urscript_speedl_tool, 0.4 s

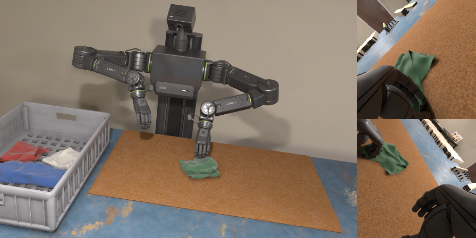R -80 689 1421, 0 100 0, 48 0 -88, 40, tips 13 13 105, 18 66 105, 3 66 105, -10 66 102, -23 68 92. L 167 794 1388, -1 100 -4, 15 4 99, 21, tips 13 -20 105, 18 -53 106, 3 -54 105, -11 -55 102, -24 -58 92. Base. Camera 807, 4 41 91, 99 -10 0

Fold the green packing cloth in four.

speedl(in_tool([0.000, 0.000, 0.000, 0.00, 0.00, 0.00]), a=5) # right
rq_move(127) # right
set_thumb([0.000, 0.000, 0.000]) # right
set_index([0.000, 0.000, 0.000]) # right
set_middle([0.000, 0.000, 0.000]) # right
set_ring([0.000, 0.000, 0.000]) # right
set_little([0.000, 0.000, 0.000]) # right
speedl(in_tool([0.000, 0.007, -0.001, 0.00, 0.00, 0.00]), a=5) # left
rq_move(246) # left
set_thumb([0.000, -0.016, 0.000]) # left
set_index([0.000, 0.021, 0.000]) # left
set_middle([0.000, 0.016, 0.000]) # left
set_ring([0.000, 0.019, 0.000]) # left
set_little([0.002, 0.019, 0.000]) # left
set_base([0.000, 0.000, 0.000])
